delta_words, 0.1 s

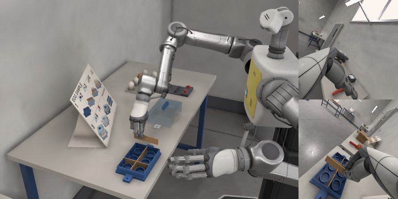R -32 811 1151, -2 100 -8, -34 -8 -94, 0, tips 17 43 134, 25 57 135, 7 56 135, -11 47 60. L 100 563 695, -85 26 45, 52 27 81, 104, tips 9 10 133, 25 -112 135, 7 -113 135, -11 -113 131. Base. Camera 936, 0 48 88, 100 -1 0

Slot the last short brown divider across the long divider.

R left 13 down 32 near 14 cw 2 tipleft 1t500518493i498492496m499491495r500499500 L right 0 tipaway 0m500500500 B500500500
